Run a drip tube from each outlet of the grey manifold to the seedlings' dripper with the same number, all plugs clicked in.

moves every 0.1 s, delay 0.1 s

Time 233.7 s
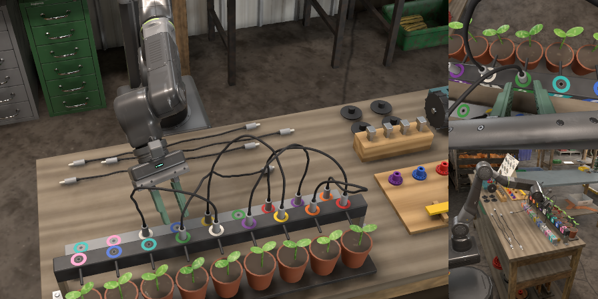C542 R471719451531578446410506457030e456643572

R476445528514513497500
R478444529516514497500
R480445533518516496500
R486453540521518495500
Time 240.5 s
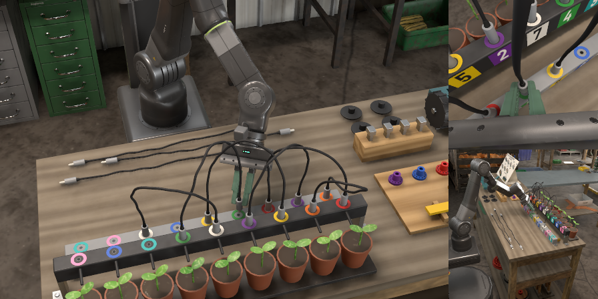C542 R505739472482574435404500526013e478646576

R499500501
hold
R498502501
R497505500
R498506500
R499505501
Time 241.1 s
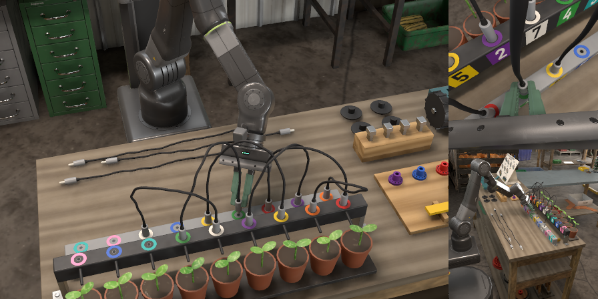C542 R505741472482574436404500527013e478646575

R500506501
R499509501
R499513501
R499517501502500500500
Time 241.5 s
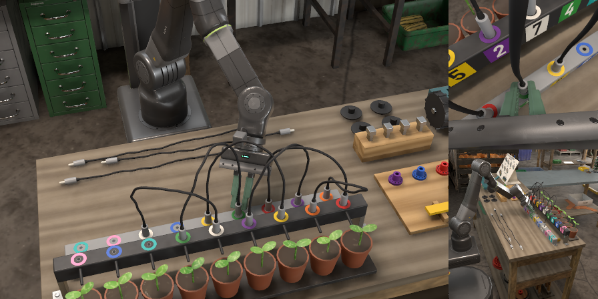C542 R505743472482574435404500526013e479647574

R499520501
R499520501
R499519501504500499500
R499517501
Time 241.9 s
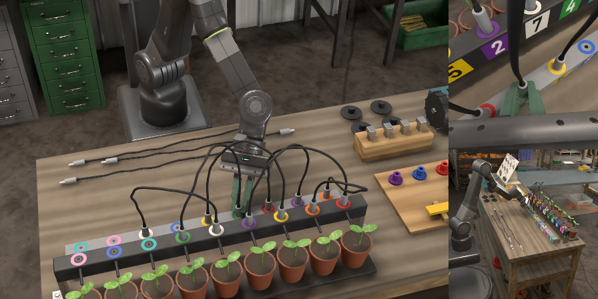C542 R505745472482572433404500526012e480647572

R499507501504500500500
R499497501502500500500
R499495501
R499494501
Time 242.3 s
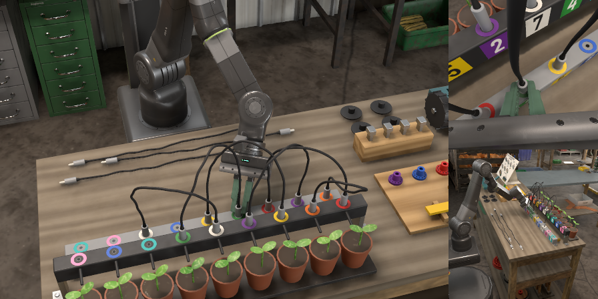C542 R505746472483574435403500526012e479647573

hold
hold
R499494501499501500518
hold
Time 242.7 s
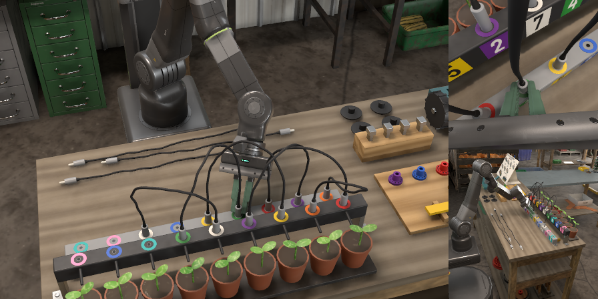C542 R505746472483575436403500526012e479647573

R499494501498500501500
hold
hold
R499502501
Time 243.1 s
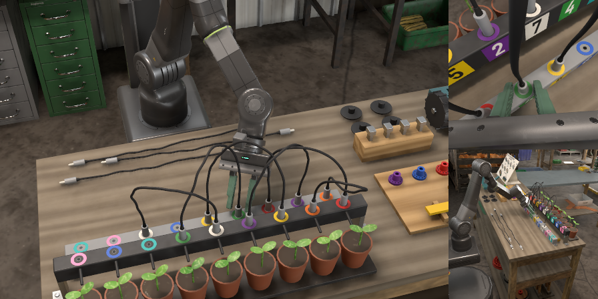C542 R505744472482574435404500526030e479647573

R500497506501499501500
R503490514503497502500
R500486527506493506500
R491487541511487511500
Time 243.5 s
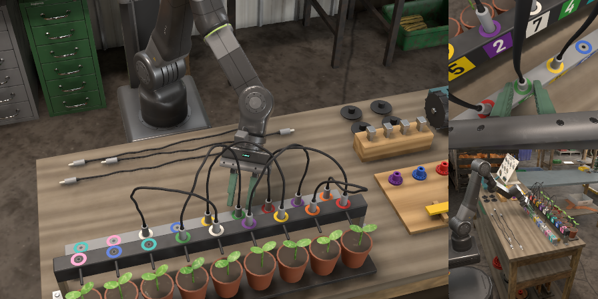C542 R505742476482575437403496523030e477644578

R480494548515482515500
R470502547517479516500
R464507543518479517500
R461507539517479517500
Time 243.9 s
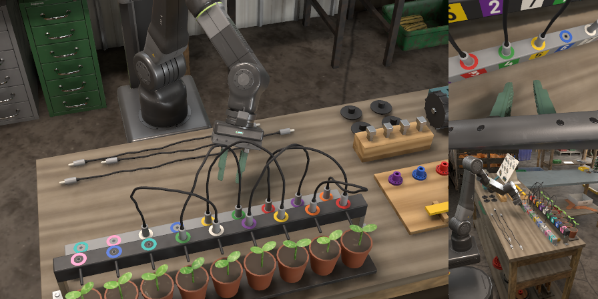C542 R496740495480583448404473493030e468639591

R458506534517479518500
R455504530518479518500
R452503526518480518500
R449502523518480518500
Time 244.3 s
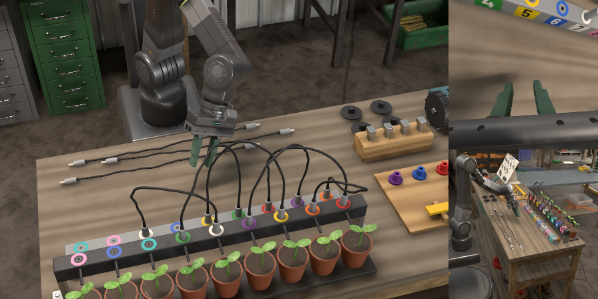C542 R480742507473588461419457460030e462637596

R447501519517479517500
R445500515517479517500
R442499512517479518500
R441498510517479518500
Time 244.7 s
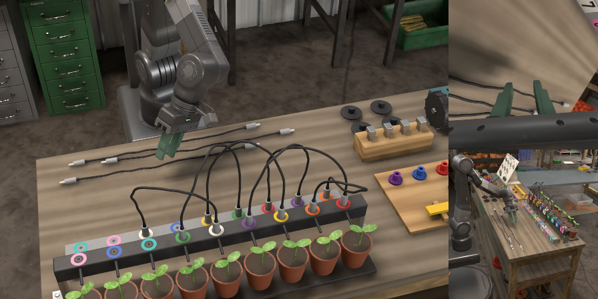C542 R454743516459587474453455424030e456636600

R440498510517480518500
R440497509517480518500
R440497509517479518500
R440497510517479519500
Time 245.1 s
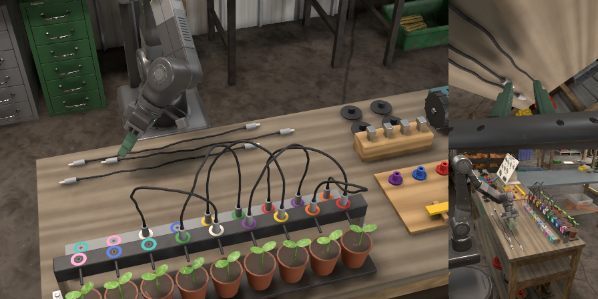C542 R432742519446582480485467407030e454636600

R443501510516479518500
R450509508515481517500
R464514506512485513500
R483517503508490508500
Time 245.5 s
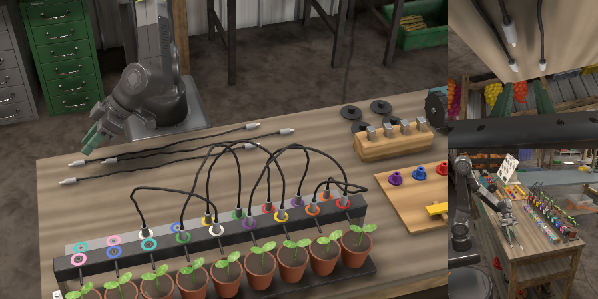C542 R406744523431570479523494403030e450637595

R495514501503495504500
R500507500
hold
R500500500500500500500
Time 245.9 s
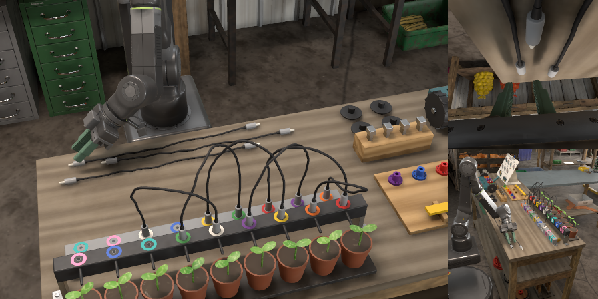C542 R404749523429567478530500405030e450637591

hold
R500502500
R500507501
R500512501
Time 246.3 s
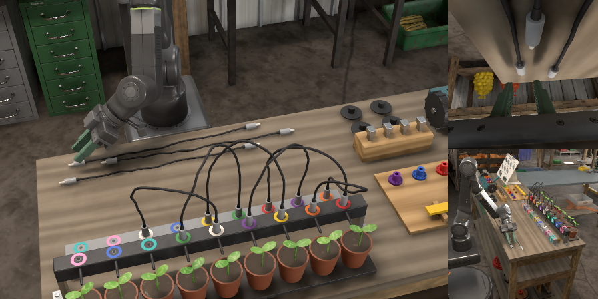C542 R404750523429567478530500405030e450638590

R500515501
R500513501
R500509501
R500505501
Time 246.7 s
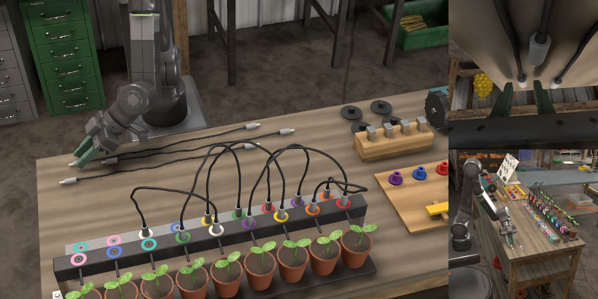C542 R404755524429567478530500404030e449639584

hold
hold
R501500500500500501470
hold
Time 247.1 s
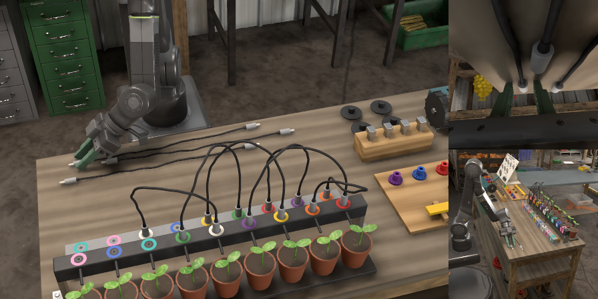C542 R403756524429567478530500405030e449639583

hold
R500499500
hold
hold
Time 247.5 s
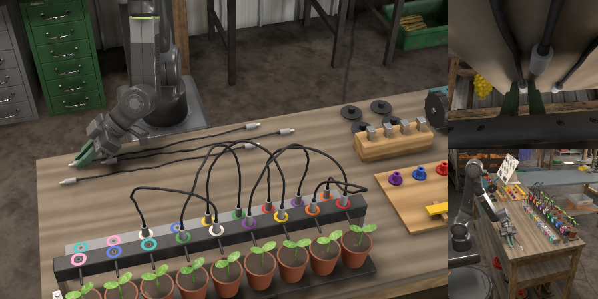C542 R404756524429567478530500405012e449639583

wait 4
R501500500
hold
hold
hold
R500489500500501498500
R501478497501501494500
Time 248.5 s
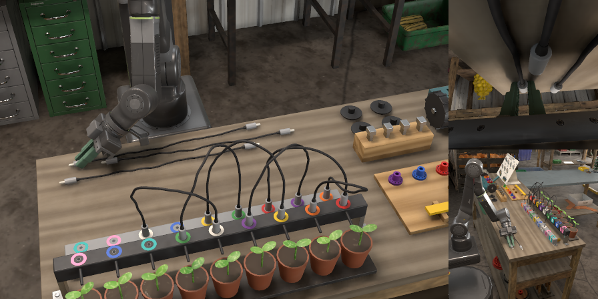C542 R404756524429567478530500404012e449639585

R506470484502502488500
R513469466502503482500
R519476451503504478500
R523485442503503477500
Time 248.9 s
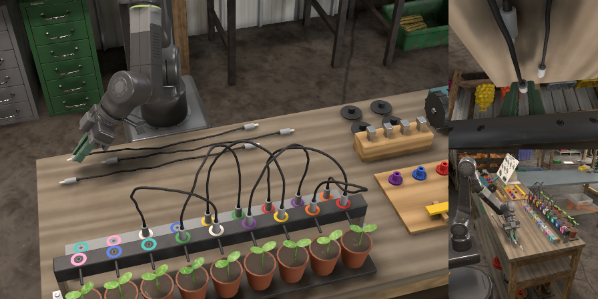C542 R407744514444581482526497403012e450637591

R524491439503503477500
R523491439503503476500
R524489439503503475500
R526487439503504475500
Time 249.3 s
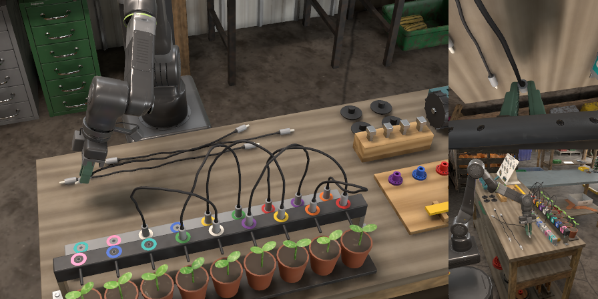C542 R418739488474596490519495402012e449643572

R528486440503504475500
R531484442502504474500
R535481445502504473500
R539477448503505472500
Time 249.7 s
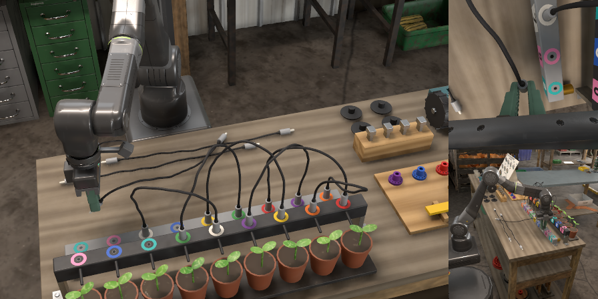C542 R431733462511599496512494401012e446655550

R544474453503505471500
R547473459503505471500
R546478470503505473500
R541488480503504476500
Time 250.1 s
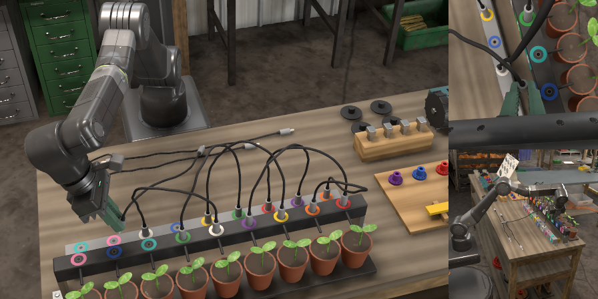C542 R450723443549587499504497400012e443670534

R526499490502503483500
R510508497501502491500
R501507501501502496500
hold
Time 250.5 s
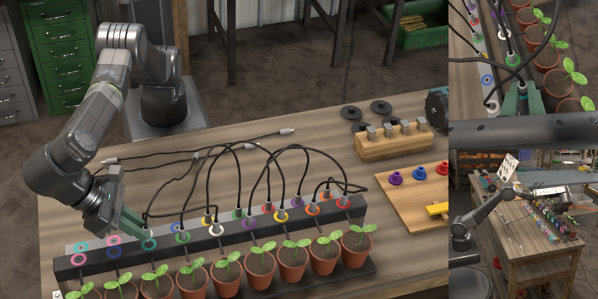C542 R459724439567575500500499400012e441673531

hold
hold
hold
R501499501
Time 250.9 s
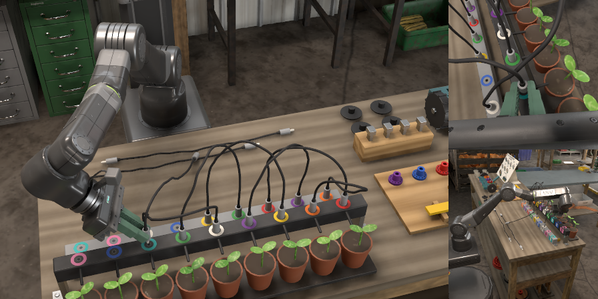C542 R459724439567574500499500400012e441673531

R502499502
hold
hold
hold
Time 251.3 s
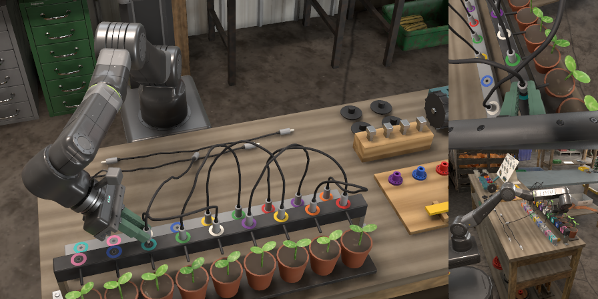C542 R459724439567574500499500400012e441673531

hold
hold
hold
R500501502
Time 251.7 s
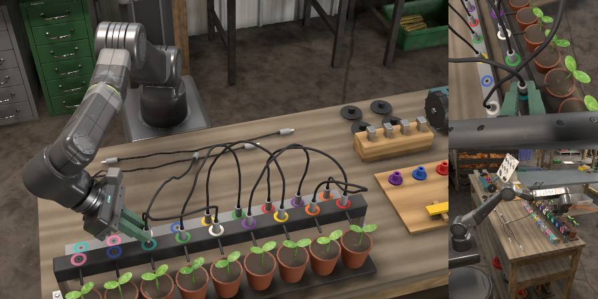C542 R459724439567574500499500400012e441673531

R500504502
R500505502
R500505501
R500506501
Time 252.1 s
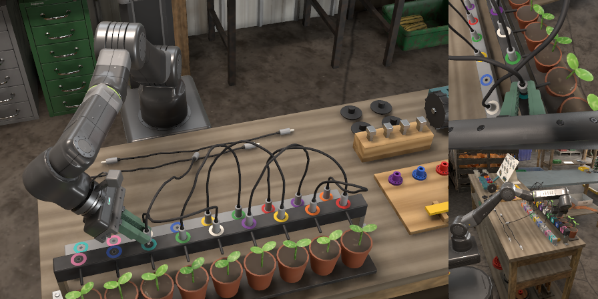C542 R459726439567574500499500400012e441673531

R501509501
R500513501500500501500
R500517501
R501519501501500503500
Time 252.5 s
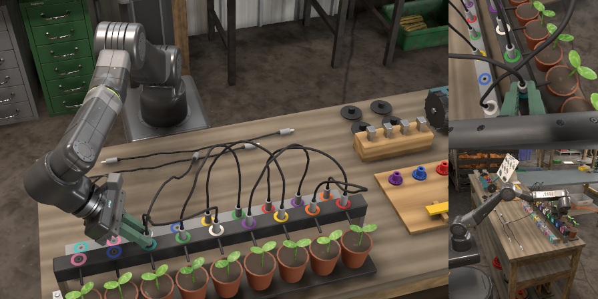C542 R459728439568573499499499400012e441673531

R501522501
hold
R500517501
R500508501502500502500
R500499501502500501500
